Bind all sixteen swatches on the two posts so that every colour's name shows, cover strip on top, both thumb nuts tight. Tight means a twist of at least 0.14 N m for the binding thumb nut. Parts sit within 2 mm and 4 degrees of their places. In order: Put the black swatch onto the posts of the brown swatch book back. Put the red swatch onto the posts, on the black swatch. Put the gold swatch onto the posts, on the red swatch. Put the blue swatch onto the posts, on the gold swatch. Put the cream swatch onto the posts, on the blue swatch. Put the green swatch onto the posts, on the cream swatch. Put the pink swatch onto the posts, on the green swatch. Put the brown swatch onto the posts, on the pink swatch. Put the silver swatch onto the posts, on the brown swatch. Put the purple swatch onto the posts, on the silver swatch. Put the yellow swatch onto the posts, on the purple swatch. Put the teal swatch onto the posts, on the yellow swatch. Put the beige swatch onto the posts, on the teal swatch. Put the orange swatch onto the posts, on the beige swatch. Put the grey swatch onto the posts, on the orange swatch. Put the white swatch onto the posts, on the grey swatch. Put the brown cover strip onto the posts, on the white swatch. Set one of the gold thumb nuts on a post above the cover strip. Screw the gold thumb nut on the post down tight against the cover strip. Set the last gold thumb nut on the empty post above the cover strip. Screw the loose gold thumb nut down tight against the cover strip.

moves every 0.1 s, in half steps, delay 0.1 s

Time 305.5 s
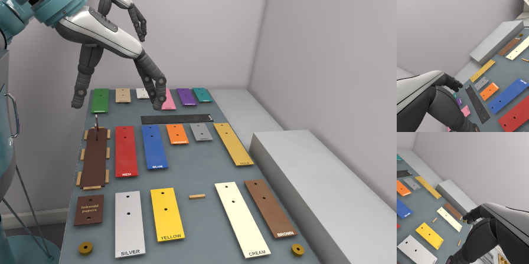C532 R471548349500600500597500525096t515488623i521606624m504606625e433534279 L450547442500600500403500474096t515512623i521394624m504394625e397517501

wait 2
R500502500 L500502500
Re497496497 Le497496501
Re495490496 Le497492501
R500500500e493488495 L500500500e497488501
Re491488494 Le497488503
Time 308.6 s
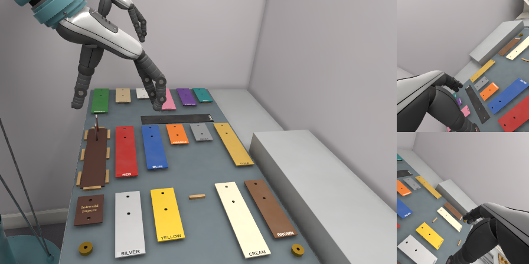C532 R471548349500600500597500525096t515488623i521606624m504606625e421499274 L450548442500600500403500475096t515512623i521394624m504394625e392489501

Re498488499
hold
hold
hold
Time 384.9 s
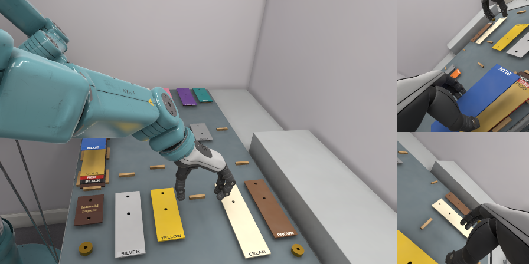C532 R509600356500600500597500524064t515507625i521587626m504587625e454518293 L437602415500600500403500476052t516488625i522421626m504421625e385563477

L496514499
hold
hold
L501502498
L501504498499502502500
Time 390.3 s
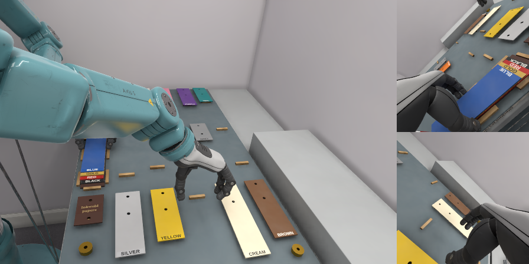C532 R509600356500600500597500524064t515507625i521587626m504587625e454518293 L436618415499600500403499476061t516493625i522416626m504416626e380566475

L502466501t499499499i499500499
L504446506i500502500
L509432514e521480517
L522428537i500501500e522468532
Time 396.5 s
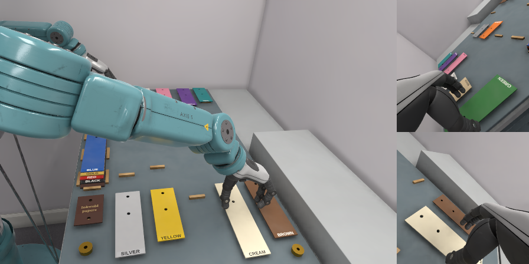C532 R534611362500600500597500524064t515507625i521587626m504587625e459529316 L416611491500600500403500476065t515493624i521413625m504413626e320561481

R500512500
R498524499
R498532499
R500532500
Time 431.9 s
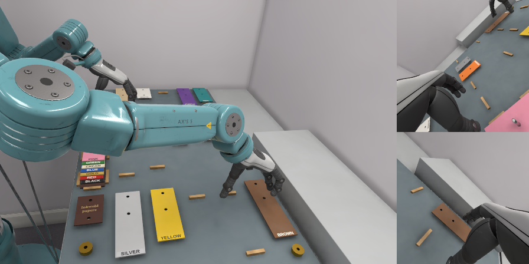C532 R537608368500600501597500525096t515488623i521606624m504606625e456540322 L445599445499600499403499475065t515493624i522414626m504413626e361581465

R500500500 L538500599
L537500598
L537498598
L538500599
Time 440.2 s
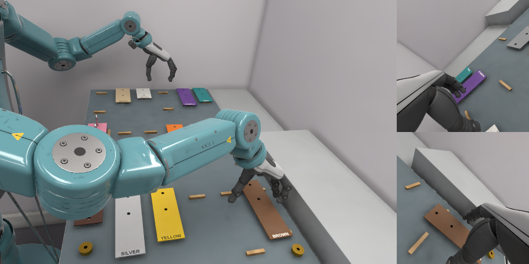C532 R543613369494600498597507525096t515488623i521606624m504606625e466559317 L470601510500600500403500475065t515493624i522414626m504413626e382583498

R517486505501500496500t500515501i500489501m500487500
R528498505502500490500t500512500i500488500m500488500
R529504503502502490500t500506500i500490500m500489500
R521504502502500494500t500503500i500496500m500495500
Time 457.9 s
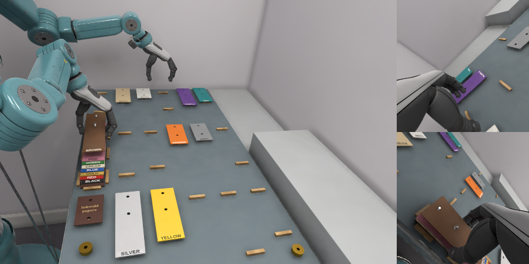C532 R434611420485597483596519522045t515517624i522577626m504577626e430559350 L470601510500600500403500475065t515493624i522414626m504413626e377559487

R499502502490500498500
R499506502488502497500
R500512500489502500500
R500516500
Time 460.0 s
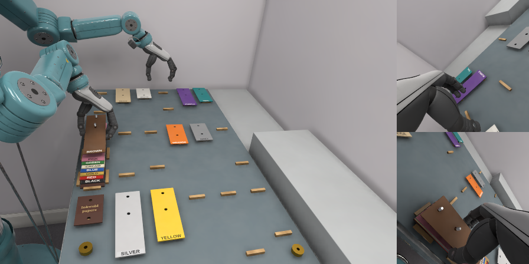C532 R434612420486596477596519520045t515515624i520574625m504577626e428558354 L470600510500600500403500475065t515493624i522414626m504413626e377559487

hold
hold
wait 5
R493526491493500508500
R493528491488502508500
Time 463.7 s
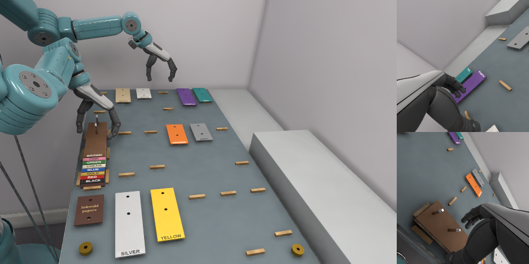C532 R435610421486595472597519517072t515506624i522597625m504588626e428556358 L470601510500600500403500475065t515493624i522414626m504413626e377559487

R500468500i499490500e520478504
R501470498e520476504
R503474499e514482503
R500478500
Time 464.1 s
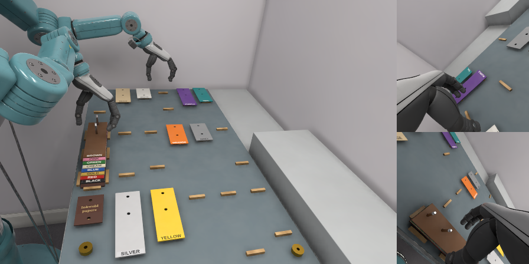C532 R435604421486595472597519517066t515507624i521587625m504587626e432551358 L470601510500600500403500475065t515493624i522414626m504413626e377559487

hold
hold
hold
R508502486503500499500
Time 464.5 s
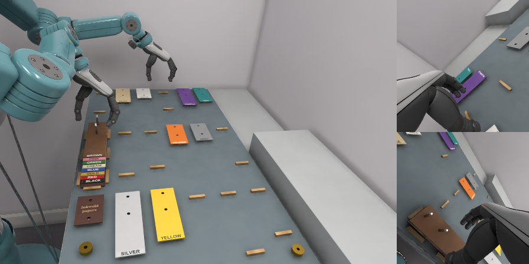C532 R435601421486595471597519517065t515507624i521587625m504587626e433550359 L470601510500600500403500475065t515493624i522414626m504413626e377559487

R516502470
R525504452505498498500
R535506439508498497500
R543508422510498495500
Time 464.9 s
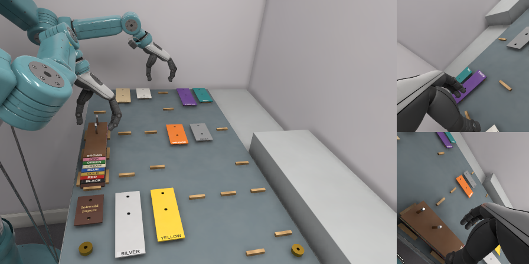C532 R438601415487596474597518518065t515507624i521587625m504587626e437552352 L470601510500600500403500475065t515493624i522414626m504413626e377559487

R548508409510498495500e536502392
R551510404510498495500e531494383
R551510402510500495500e522490380
R551510402510500495500e512486378
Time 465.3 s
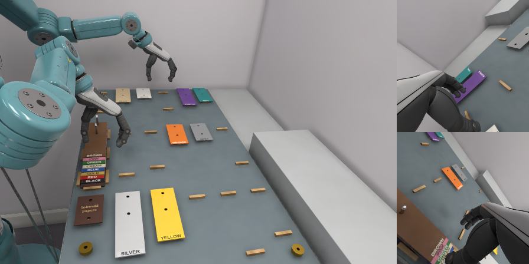C532 R448603397491598481597513521065t515507624i521587625m504587626e444553329 L470601510500600500403500475065t515493624i522414626m504413626e377559487

R551510402510498495500e501480376
R553510403511498494500e493474377
R553508403513498494500e484468382
R550508406512498496500e475464389
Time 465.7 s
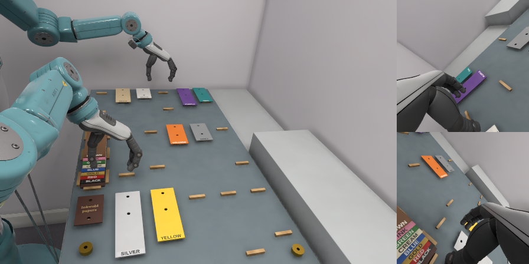C532 R460605376495599490597507522065t515507624i521587625m504587626e445548302 L470601510500600500403500475065t515493624i522414626m504413626e377559487

R548510411510498495500e470464402
R541512424509500495500e472468424
R530516439506500496500
R520520461505500498500
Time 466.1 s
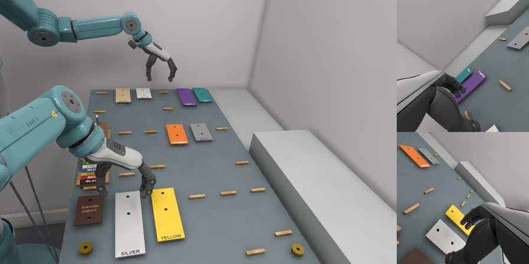C532 R470607358499600498597502524065t515507624i521587625m504587626e439541281 L470601510500600500403500475065t515493624i522414626m504413626e377559487

R510522480
R505514493
hold
hold
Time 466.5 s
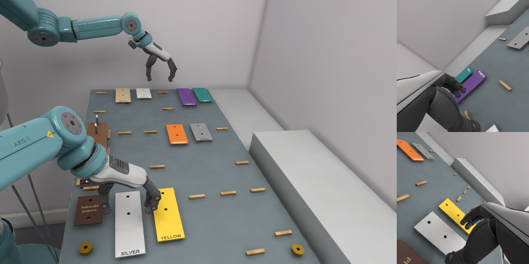C532 R473611352500600500597500524065t515507624i521587625m504587626e436540277 L470601510500600500403500475065t515493624i522414626m504413626e377559487

hold
R499512502
R499526502
R500532500
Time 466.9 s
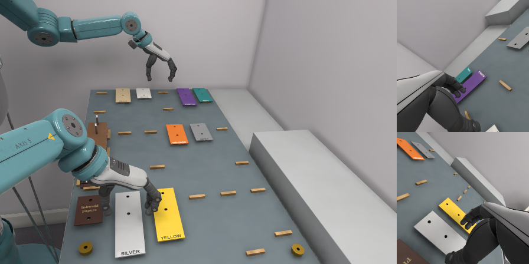C532 R473613352500600500597500524065t515507624i521587625m504587626e436540277 L470601510500600500403500475065t515493624i522414626m504413626e377559487

R500532500
R500528500
R500522500500498500500
R500512500
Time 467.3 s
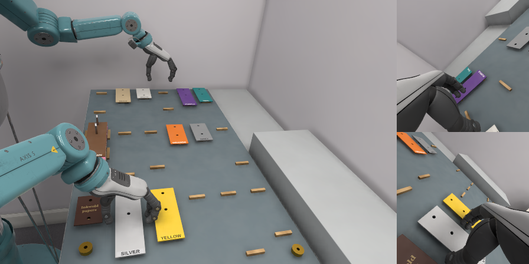C532 R473619352500600500597500524065t515507624i521587625m504587626e435543279 L470601510500600500403500475065t515493624i522414626m504413626e377559487

R498504499
hold
hold
Rt501507500i500495500m500501500
Rt501509500m500495500
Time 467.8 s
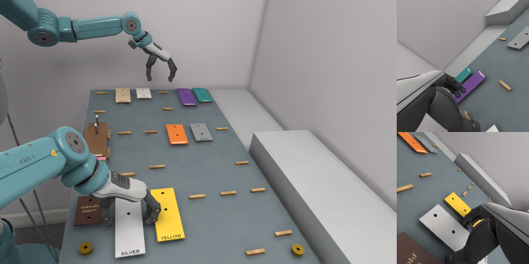C532 R473620352500600500597500525066t515507624i521587625m504588626e435544279 L470601510500600500403500475065t515493624i522414626m504413626e377559487

Rt501508500i500495500
Rt500505500i500496500
Rt501506500i500496500
Rt501507500
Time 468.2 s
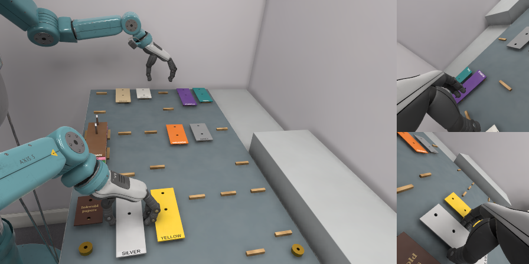C532 R473620352500600500597500525054t516514624i521582625m504585626e435544279 L470601510500600500403500475065t515493624i522414626m504413626e377559487

Rt501508500
Ri500496500
hold
Rt500505500
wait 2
R502488501
R499470502
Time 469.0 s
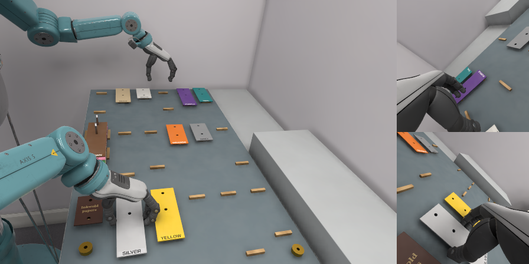C532 R472620352500600500597500525053t516516625i521583625m504584626e435544279 L470601510500600500403500475065t515493624i522414626m504413626e377559487

R495454513t499501499
R486450529t499500499m500497500
R478460556t499499499e525506536
R467474579t500501499e528522560
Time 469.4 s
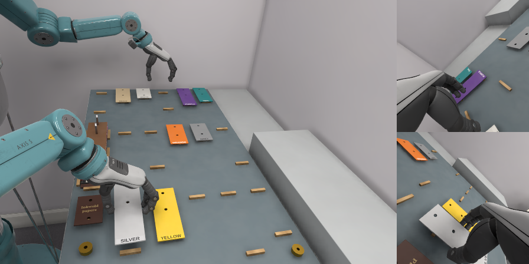C532 R471611355500600500597500525054t516514625i521582625m504583626e436542279 L470601510500600500403500475065t515493624i522414626m504413626e377559487

R460484590t500504499m500497499e526532577
R457488593t501508500e520536585
R457488593e516534590
R456488595e510532594
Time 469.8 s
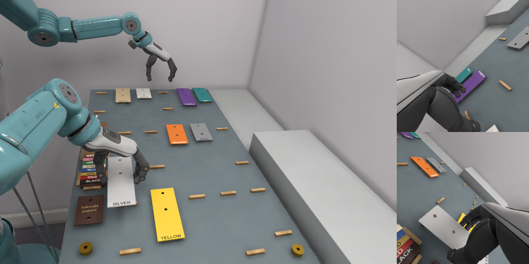C532 R463607373500600500597500525053t515513624i521581625m504581625e442548294 L470601510500600500403500475065t515493624i522414626m504413626e377559487

R456488595e504528598
R456488595t500509500e500524599
R459488593e495518599
R459488593e489512599
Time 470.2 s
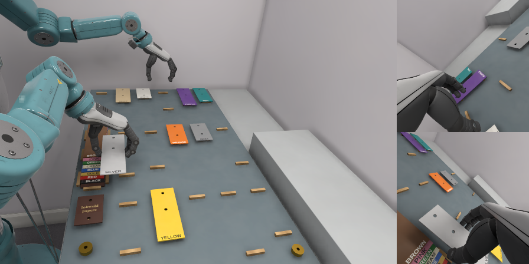C532 R454605394500600500597500525052t516514625i521581625m504582625e443554315 L470601510500600500403500475065t515493624i522414626m504413626e377559487

R459486589e484508595
R461488583t499507500e481504587
R468490571e480502574
R475492557e481498559
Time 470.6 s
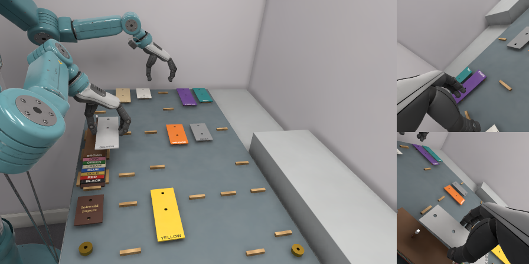C532 R445602413500600500597500525052t516515625i521582625m504582625e440556335 L470601510500600500403500475065t515493624i522414626m504413626e377559487

R482494540e486498542
R487496527e489498528
R492498514502502501500e494498515
hold
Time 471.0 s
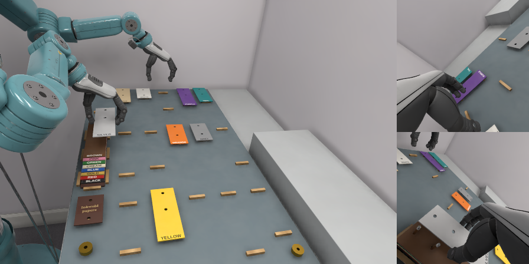C532 R441601422500600500597500525052t515515626i521582625m504582625e436556345 L470601510500600500403500475065t515493624i522414626m504413626e377559487

hold
hold
hold
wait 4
R488498497502500501500
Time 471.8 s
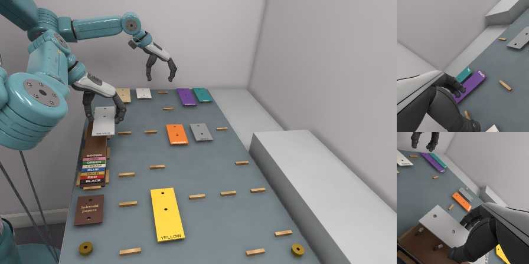C532 R441601423500600500597500524052t515515626i521582625m504582625e436555346 L470601510500600500403500475065t515493624i522414626m504413626e377559487

R476498495504500501500
R471504493503502503500
R475512492503502503500
R484518496
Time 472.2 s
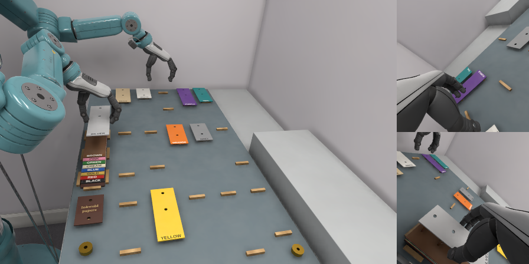C532 R437601422498600502597501523052t515515626i521582625m504582625e435557345 L470601510500600500403500475065t515493624i522414626m504413626e377559487

R493518497502500501500
R496512499
hold
hold
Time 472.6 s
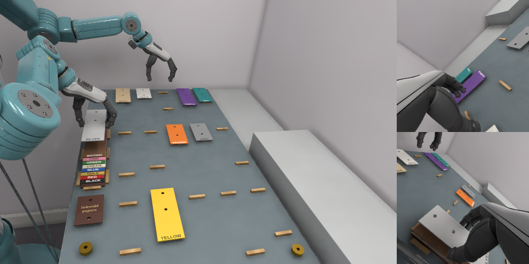C532 R434604421497600504597502523052t515515626i521582625m504582625e433559344 L470601510500600500403500475065t515493624i522414626m504413626e377559487

hold
R500502500
R500504500
R500506500
R502504501
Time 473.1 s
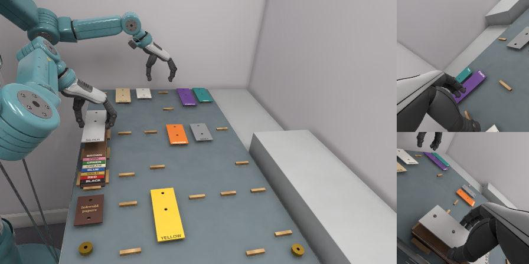C532 R434605421497600504597502523052t515515626i521582625m504582625e433559344 L470601510500600500403500475065t515493624i522414626m504413626e377559487

R502504501
R500506500
hold
R500504500
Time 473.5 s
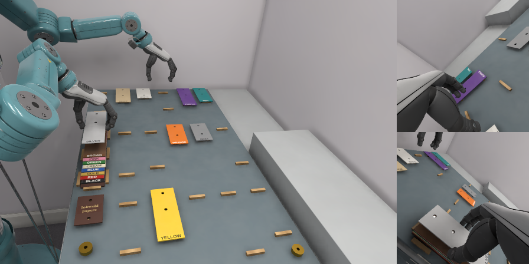C532 R434606422497600504597502523052t515515626i521582625m504582625e433560344 L470601510500600500403500475065t515493624i522414626m504413626e377559487

R500504500
R500504500
hold
hold
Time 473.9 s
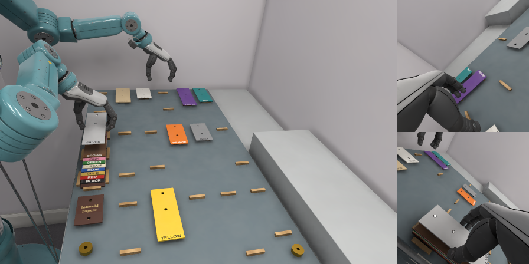C532 R434606422497600504597502523052t515515626i521582625m504582625e433560344 L470601510500600500403500475065t515493624i522414626m504413626e377559487

hold
R500506500
R500510500
R500512500
R500512500
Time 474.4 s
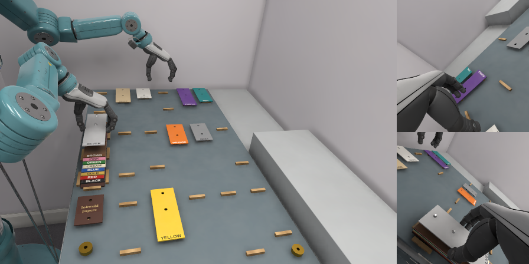C532 R434608422497600504597502523052t515515626i521582625m504582625e432560343 L470601510500600500403500475065t515493624i522414626m504413626e377559487

R500514500
R500512500
hold
hold
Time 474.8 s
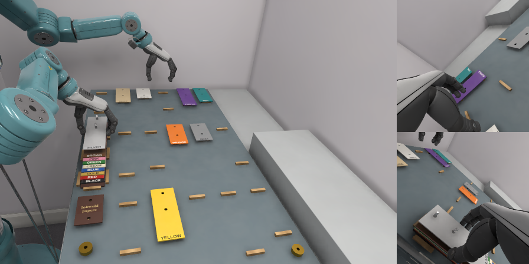C532 R434610421497600504597502523052t515515626i521582625m504582625e432561343 L470601510500600500403500475065t515493624i522414626m504413626e377559487

hold
R500504500
R500510500
R500512500
R500512500
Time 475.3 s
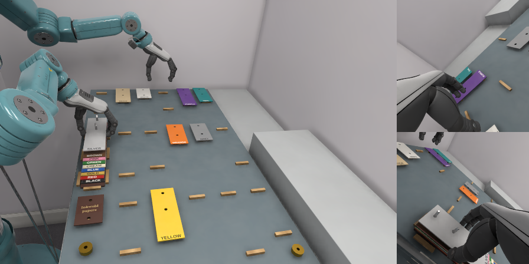C532 R434612422497600504597502523052t515515626i521582625m504582625e431561343 L470601510500600500403500475065t515493624i522414626m504413626e377559487

R500512500
R498512499
hold
R500502500
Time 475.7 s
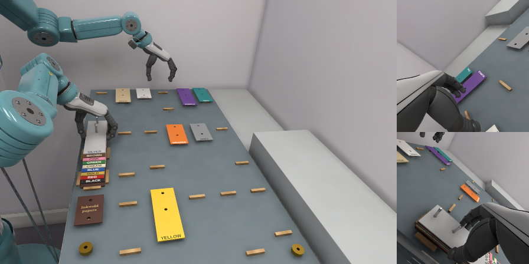C532 R434614422497600504597502523052t515515626i521582625m504582625e430562343 L470601510500600500403500475065t515493624i522414626m504413626e377559487

hold
hold
Rt500501500i500498500m500498500 L514506503
Rt500501500i500500501m500499500 L531512508
Rt500499500i500501500m500501500 L549518513
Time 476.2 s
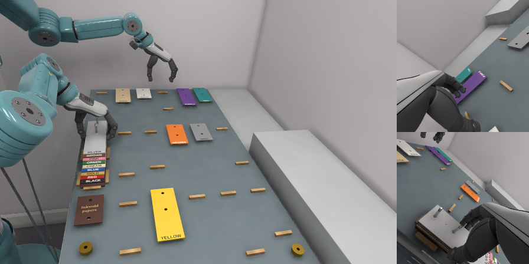C532 R434614422497600504597502523053t515514626i521582625m504582625e430562343 L472602510500600500403500475065t515493624i522414626m504413626e378558487

Rt500499500i500502500m500502500 L559522514
Rt500498500i500503500m500503500 L561522515
Rt500497500i500503500m500503500 L559522514
Rt500493499i500504499m500505500 L547518512
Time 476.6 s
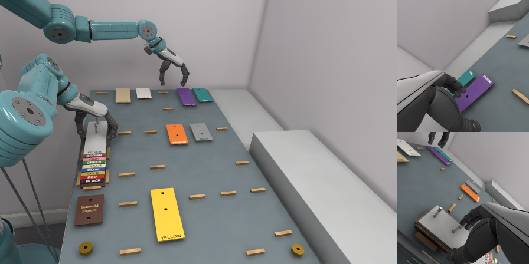C532 R434614422497600504597502523057t515512626i521585626m504585625e430562343 L484606513500600500403499475065t515493624i522414626m504413626e392554483

R500498500i500502500m500502500 L531512508
R500484500t500497499 L514504503
R503468497 L504500500
R515458484
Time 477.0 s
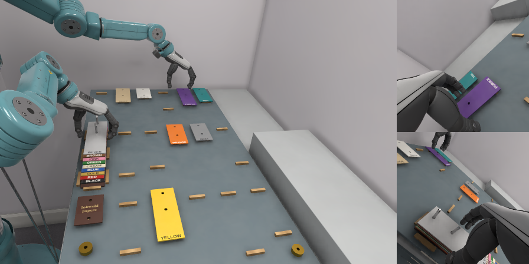C532 R434612421497600504597502523066t515507625i521587626m504587625e431562343 L490608515500600500403500475065t515493624i522414626m504413626e402547480

R530456469
R548470448498500499500
R563486432
R573492423498500499500
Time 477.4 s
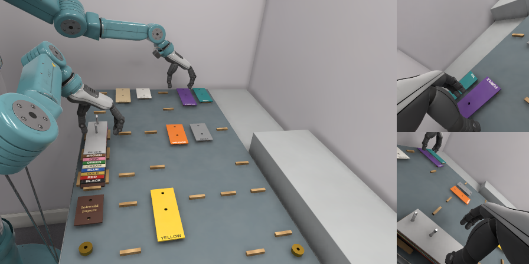C532 R442605413498600503597502523065t515507624i521587626m504587625e436560336 L490608515500600500403500475065t515493624i522414626m504413626e402547480

R574494422e532476414
R574496422498498499500e529470415
R575494420e522470416
R575494420498500499500e513470417
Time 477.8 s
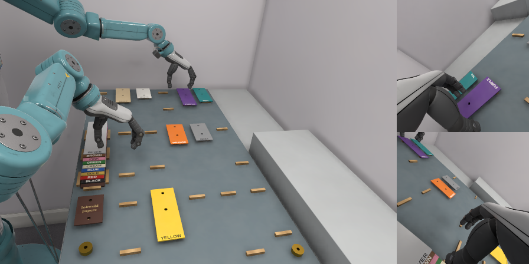C532 R458603396498600502597501524065t515507624i521587626m504587625e442555318 L490608515500600500403500475065t515493624i522414626m504413626e402547480

R574494422e508468424
R574494422499500497500e505464427
R574494422
R573494423498500499500
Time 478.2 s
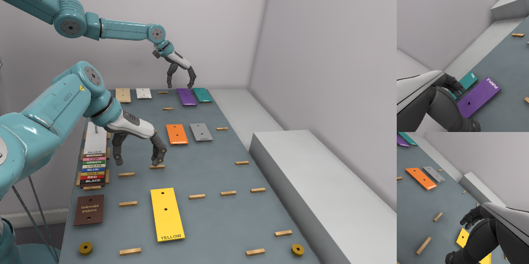C532 R474602379499600501597500524065t515507624i521587626m504587625e445548301 L490608515500600500403500475065t515493624i522414626m504413626e402547480

R567496428498500499500
R559496437
R548496448
R534498462498500499500
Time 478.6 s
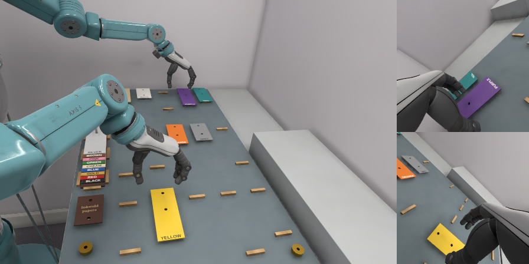C532 R488601364499600501597500524065t515507624i521587626m504587625e443542289 L490608515500600500403500475065t515493624i522414626m504413626e402547480

R522498476
R511498487
hold
hold
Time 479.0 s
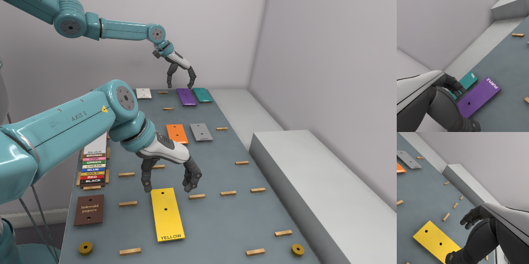C532 R492600360500600500597500524065t515507624i521587626m504587625e443539286 L490608515500600500403500475065t515493624i522414626m504413626e402547480

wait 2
Re505498498 L500498500e497510503
R500498500e508504497 Le493522508
Re507514494 Le489532511
Re509520493 Le490538513
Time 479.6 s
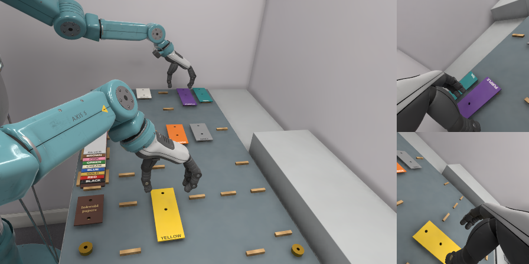C532 R492600360500600500597500524065t515507624i521587626m504587625e444540285 L490608515500600500403500475065t515493624i522414626m504413626e402550481

Re511522494 Le490542513
Re511524494 Le492544514
Re511524494 Le494542515
R500500500e511524494 Le497538514
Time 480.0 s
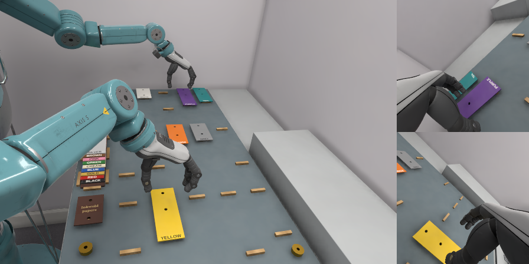C532 R492600360500600500597500524065t515507624i521587626m504587625e445544284 L490608515500600500403500475065t515493624i522414626m504413626e399558484

Re510520495 L500500500e497532512
R500502500e508516497 Le499526508
Re505512498 L500502500e500518506
Le500510504
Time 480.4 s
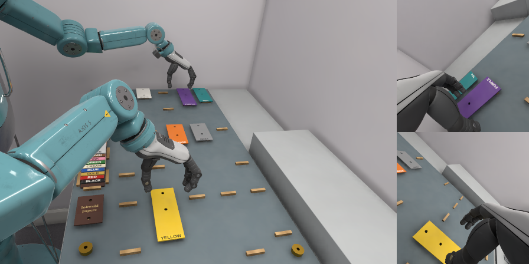C532 R492600360500600500597500524065t515507624i521587626m504587625e448549283 L490608515500600500403500475065t515493624i522414626m504413626e399566486

hold
hold
hold
L510500502
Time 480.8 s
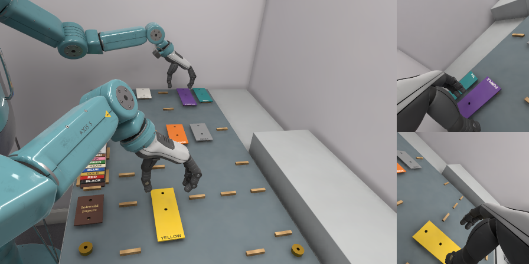C532 R492600360500600500597500524065t515507624i521587626m504587625e448550283 L490608515500600500403500475065t515493624i522414626m504413626e399567487

L522498504
L529502507
L529508507
L520514504
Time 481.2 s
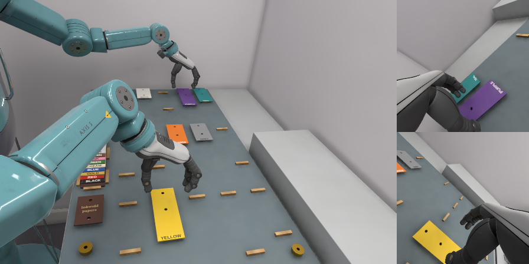C532 R492601360500600500597500524065t515507624i521587626m504587625e448550283 L494609516500600500403500475065t515493624i522414626m504413626e403564486

L509516504
hold
hold
hold
